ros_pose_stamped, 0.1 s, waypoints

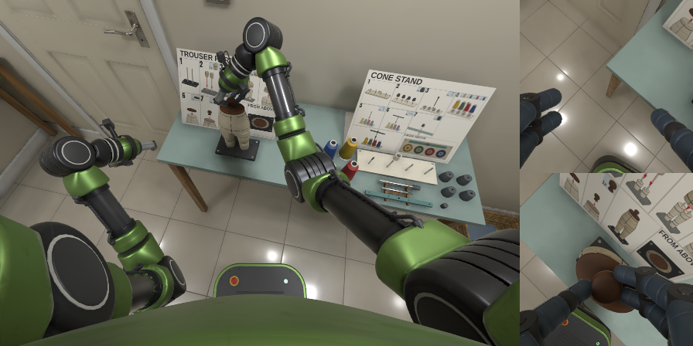R 643 97 1041, 27 20 -94, 62 -79 1, 20, tips 0 -20 145, 12 15 147, -12 18 146. L 471 379 990, 45 21 -87, 42 -91 -1, 82, tips 0 50 145, 12 -49 146, -12 -49 147. Base. Camera 97 2 1595, 46 0 -89, 1 -100 0
right_pose: {position: {x: 0.6435, y: 0.0970, z: 1.0406}, orientation: {x: -0.932, y: -0.322, z: -0.160, w: 0.050}}
right_gripper: {position: 0.0198}
right_thumb: {thumb_x: 0.0000, thumb_y: -0.0204, thumb_z: 0.1452}
right_index: {index_x: 0.0115, index_y: 0.0153, index_z: 0.1466}
right_middle: {middle_x: -0.0115, middle_y: 0.0177, middle_z: 0.1460}
left_pose: {position: {x: 0.4714, y: 0.3789, z: 0.9903}, orientation: {x: -0.944, y: -0.210, z: -0.250, w: 0.058}}
left_gripper: {position: 0.0815}
left_thumb: {thumb_x: 0.0000, thumb_y: 0.0500, thumb_z: 0.1451}
left_index: {index_x: 0.0115, index_y: -0.0486, index_z: 0.1464}
left_middle: {middle_x: -0.0115, middle_y: -0.0487, middle_z: 0.1465}
base: {forward: 0.0000, left: 0.0000, turn_left: 0.000}

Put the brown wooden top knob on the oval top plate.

right_pose: {position: {x: 0.6435, y: 0.0971, z: 1.0404}, orientation: {x: -0.980, y: -0.087, z: -0.180, w: 0.014}}
right_gripper: {position: 0.0046}
right_thumb: {thumb_x: 0.0000, thumb_y: -0.0109, thumb_z: 0.1422}
right_index: {index_x: 0.0115, index_y: 0.0093, index_z: 0.1446}
right_middle: {middle_x: -0.0115, middle_y: 0.0077, middle_z: 0.1430}
left_pose: {position: {x: 0.4718, y: 0.3791, z: 0.9911}, orientation: {x: -0.943, y: -0.210, z: -0.250, w: 0.058}}
left_gripper: {position: 0.0817}
left_thumb: {thumb_x: 0.0000, thumb_y: 0.0502, thumb_z: 0.1451}
left_index: {index_x: 0.0115, index_y: -0.0487, index_z: 0.1464}
left_middle: {middle_x: -0.0115, middle_y: -0.0491, middle_z: 0.1465}
base: {forward: 0.0000, left: 0.0006, turn_left: 0.000}
